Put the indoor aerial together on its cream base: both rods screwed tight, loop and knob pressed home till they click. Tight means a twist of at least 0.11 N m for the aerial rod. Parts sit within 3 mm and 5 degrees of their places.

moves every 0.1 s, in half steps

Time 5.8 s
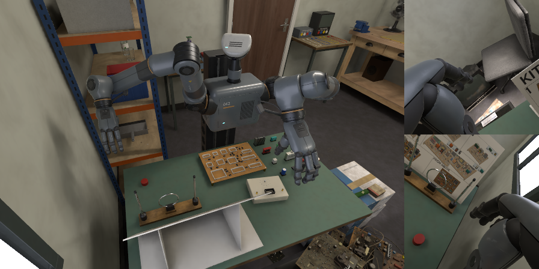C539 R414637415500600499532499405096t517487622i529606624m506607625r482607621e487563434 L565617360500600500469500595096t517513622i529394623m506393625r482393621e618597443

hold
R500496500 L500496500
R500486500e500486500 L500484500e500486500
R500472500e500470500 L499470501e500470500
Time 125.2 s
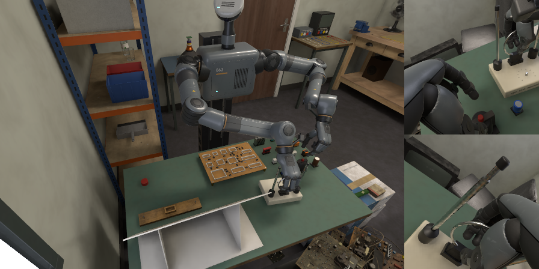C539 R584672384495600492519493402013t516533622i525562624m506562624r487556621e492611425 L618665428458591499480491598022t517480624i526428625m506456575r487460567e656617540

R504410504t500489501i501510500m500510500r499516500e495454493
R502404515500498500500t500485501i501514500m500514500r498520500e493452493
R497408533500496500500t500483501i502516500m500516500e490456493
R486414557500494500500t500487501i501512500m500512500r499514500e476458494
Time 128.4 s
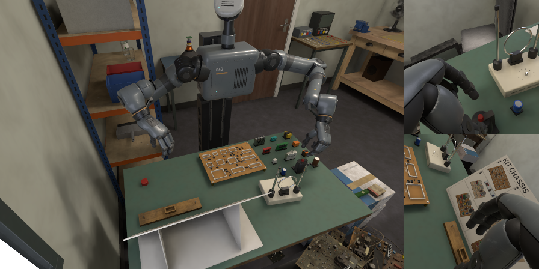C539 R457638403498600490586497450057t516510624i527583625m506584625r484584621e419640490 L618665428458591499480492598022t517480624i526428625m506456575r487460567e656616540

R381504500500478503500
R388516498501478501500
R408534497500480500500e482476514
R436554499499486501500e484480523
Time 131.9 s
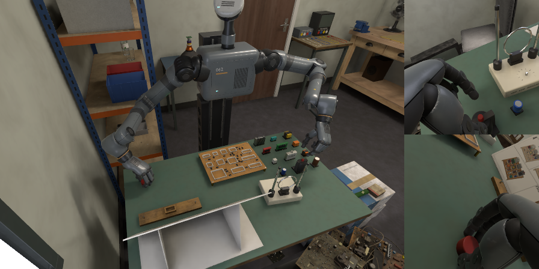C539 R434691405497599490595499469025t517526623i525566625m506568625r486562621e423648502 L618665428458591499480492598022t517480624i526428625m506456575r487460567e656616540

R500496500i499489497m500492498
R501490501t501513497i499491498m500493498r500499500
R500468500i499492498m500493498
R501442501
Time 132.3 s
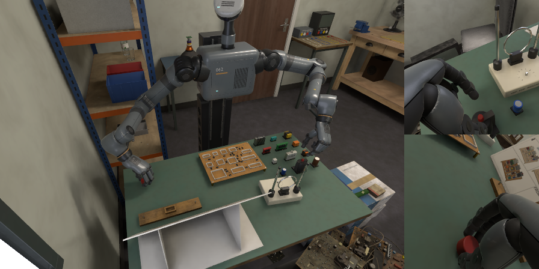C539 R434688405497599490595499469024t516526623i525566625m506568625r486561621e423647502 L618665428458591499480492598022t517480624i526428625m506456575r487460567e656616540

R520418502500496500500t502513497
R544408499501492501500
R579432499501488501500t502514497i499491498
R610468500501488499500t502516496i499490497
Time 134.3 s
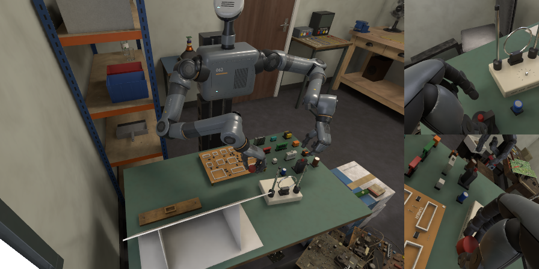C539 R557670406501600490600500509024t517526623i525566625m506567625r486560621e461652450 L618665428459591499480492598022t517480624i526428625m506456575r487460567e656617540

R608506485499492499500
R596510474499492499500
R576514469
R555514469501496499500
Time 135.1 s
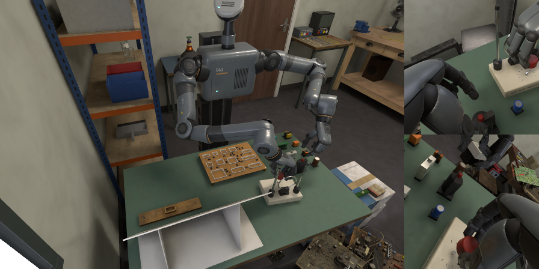C539 R581673399501600491599500516024t517526623i525566625m506567625r486560621e483646442 L618665428458591499480491598022t517480624i526428625m506456575r487460567e656616540

R500502500
R500514500
R501526501
R500526503
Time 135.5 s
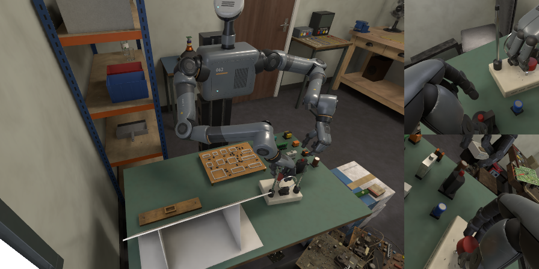C539 R582676399502600491599500516024t517526623i525566625m506567625r486560621e483647442 L618665428458591499480492598022t517480624i526428625m506456575r487460567e656617540

R500518500499500499500
R500514500
R500510500
R500510500
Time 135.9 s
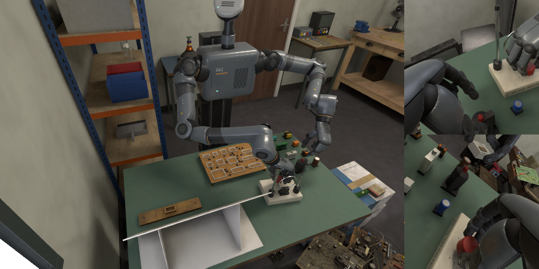C539 R582679399502599490599500516024t517526623i525566625m506567625r486560621e483648443 L618665428458591499480492598022t517480624i526428625m506456575r487460567e656616540

R499512501
R499514501
R500514500
R500510500
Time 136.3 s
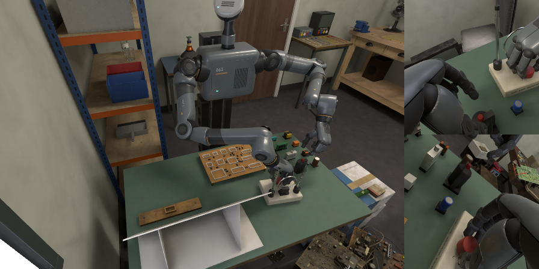C539 R582682399502599490599500516024t517526623i525566625m506567625r486560621e483649444 L618665428458591499480492598022t517480624i526428625m506456575r487460567e656616540

hold
hold
Rt501515496i499491497m500494498
R500498500t500506499i500497499m500498499
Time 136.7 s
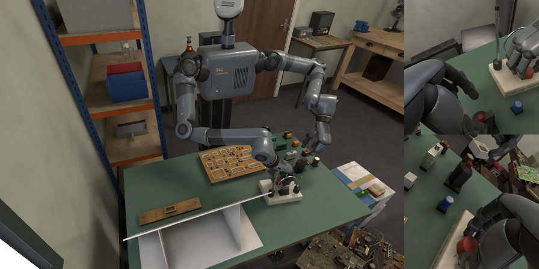C539 R582682399502599490599500516024t516526623i525566625m506567625r486560621e483649444 L618665428458591499480492598022t517480624i526428625m506456575r487460567e656616540

Rt500499500i500501500m500501500
Ri500501500m500501500r500502500
R500498500t500498500i500502500m500501500r500503500
Rt500498500i500502500m500502500r500503500
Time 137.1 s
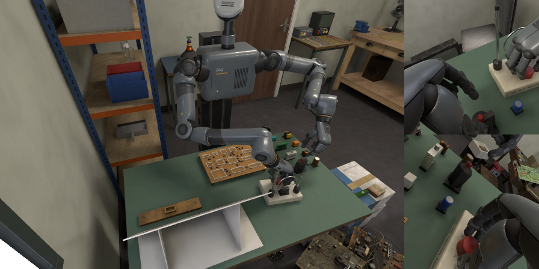C539 R582682399502599490599500516029t516524624i525568625m506569625r486563621e483649444 L618665428458591499480492598022t517480624i526428625m506456575r487460567e656616540

Rt500495500i501506500m500505500r499506500
R500496500t500493500i501508500m500507500r499512500
R500482500r499512500
R501470501
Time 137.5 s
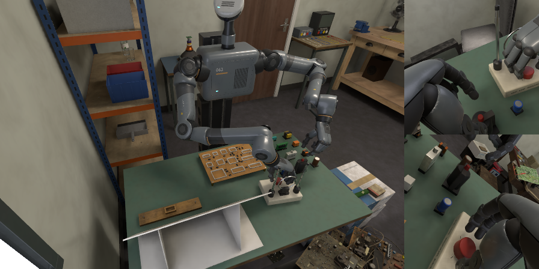C539 R582679399502599490599500516042t516517624i526576625m506576625r485575621e483649444 L618665428458591499480492598022t517480624i526428625m506456575r487460567e656616540

R514474502t501499500
R529486504
R537496507
R536500505
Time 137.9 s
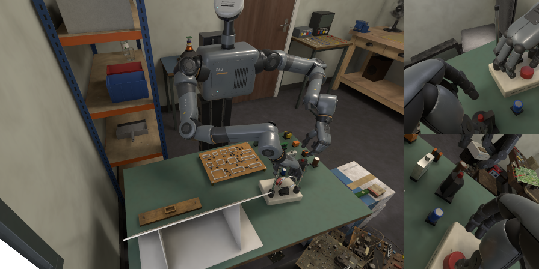C539 R588677400502599490599500516043t517517624i526576625m506577625r485576621e487647442 L618665428458591499480492598022t517480624i526428625m506456575r487460567e656616540

R521500503
hold
hold
hold
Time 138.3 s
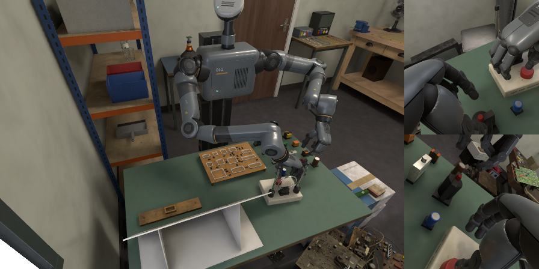C539 R590677400502599490599500516043t517517624i526576625m506577625r485576621e490646442 L618665428458591499480492598022t517480624i526428625m506456575r487460567e656616540

hold
R501504499
R504508498
R503514500
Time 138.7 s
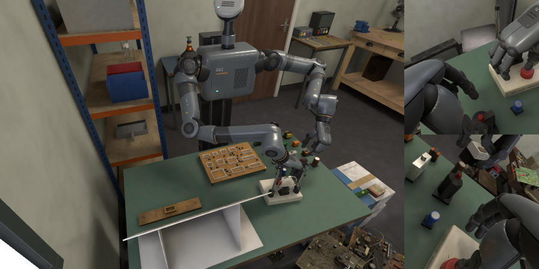C539 R590678400502599490599500516043t517517624i526576625m506577625r485576621e490646442 L618665428458591499480492598022t517480624i526428625m506456575r487460567e656616540

R500520500
R499526501
R499534501t500501500
R499534499
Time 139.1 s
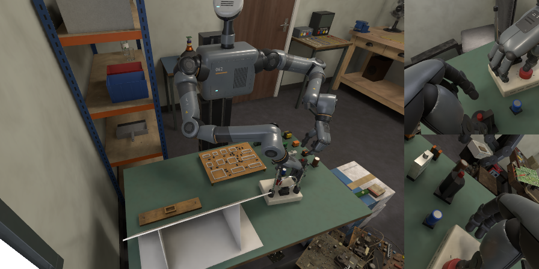C539 R590679400502599488599500516044t515516623i526576625m506577625r485576621e490646443 L617665429459591499480492598022t517480624i526428625m506456575r487460567e656616540

hold
hold
Rt504501501
R497532500
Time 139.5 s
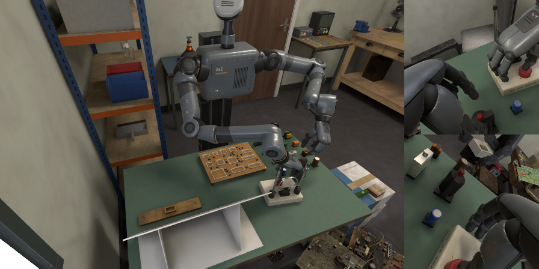C539 R590679400501599488599501516043t513517623i526576625m506577625r485576621e491646442 L617665428458591499480492598022t517480624i526428625m506456575r487460567e656617540

Rt505502502
Rt506502502
R497532500506502497500t508502502
hold
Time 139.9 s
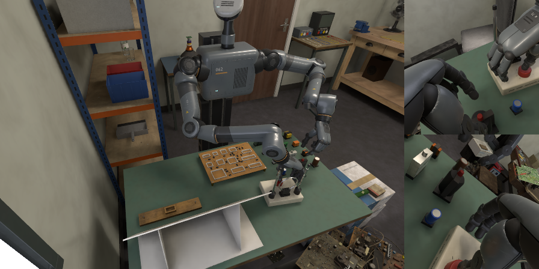C539 R590679400501599488599501516043t513517624i526576625m506577625r485576621e491646442 L617665428459591499480492598022t517480624i526428625m506456575r487460567e656617540

Rt509502501
Rt510502501
Rt511502500
Rt511502500
Rt512502500
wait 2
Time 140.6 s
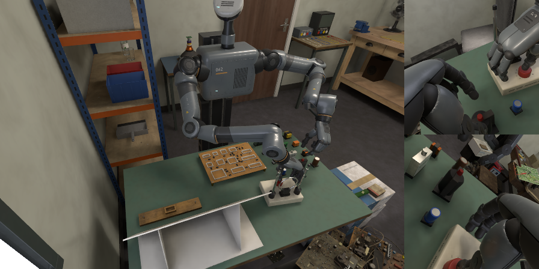C539 R590679399501599488599501516043t515517623i526576625m506577625r485576621e491646442 L617665428459591499480492598022t517480624i526428625m506456575r487460567e656617540

Rt512502501
hold
hold
R497508506504500498500t511501500i500501500m500501500r500501500
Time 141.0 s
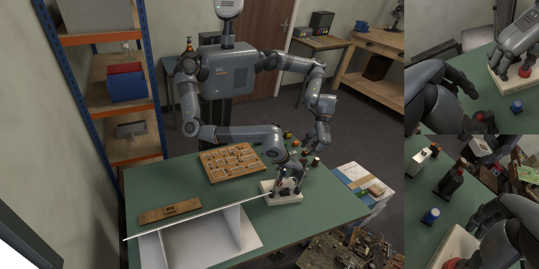C539 R590679399500599488599502516042t517518624i526576625m506577625r485576621e491646442 L617665428459591499480492598022t517480624i526428625m506456575r487460567e656617540

R493480510503500497500t512495500i501506500m500506500r499506500
R474454523t508493500
R451436539497500497500t495494500
R428440556t490497500
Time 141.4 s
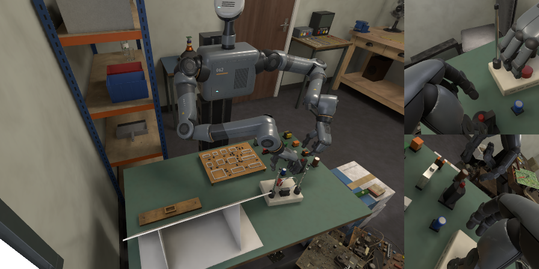C539 R583669406501599487599501517054t524512624i527582625m506582625r484582621e485647442 L618665428458591499480491598022t517480624i526428625m506456575r487460567e656617540

R417448562
R429462554
R449474538t498500500
R474486520
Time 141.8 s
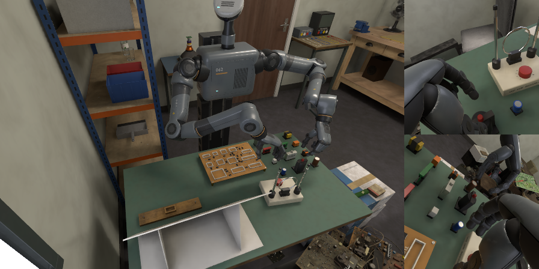C539 R570662416502599487599500517055t517511624i527582625m506582625r484582621e471651447 L618665428458591499480492598022t517480624i526428625m506456575r487460567e656616540

hold
hold
hold
hold
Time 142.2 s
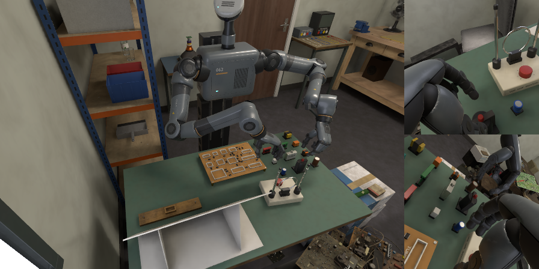C539 R570662417501599488599501517055t517511624i527582625m506582625r484582621e470651447 L618665428458591499480492598022t517480624i526428625m506456575r487460567e656616540

hold
hold
hold
hold
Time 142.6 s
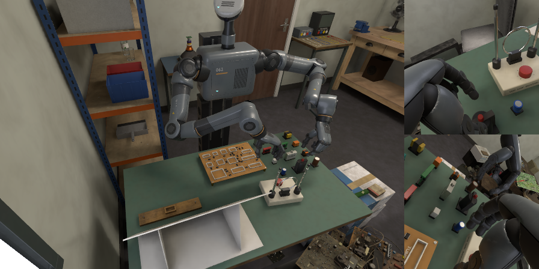C539 R570662417501599488599501517055t517511624i527582625m506582625r484582621e470651447 L618665428458591499480492598022t517480624i526428625m506456575r487460567e656616540

hold
hold
hold
hold
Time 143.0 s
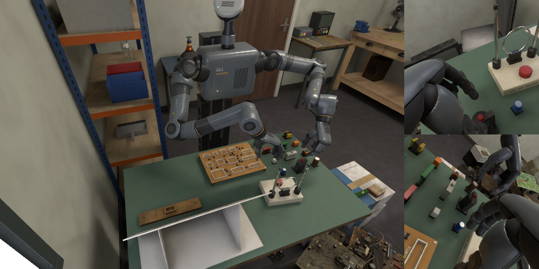C539 R570662417501599488599501517055t517511624i527582625m506582625r484582621e470651447 L618665428458591499480492598022t517480624i526428625m506456575r487460567e656616540

done
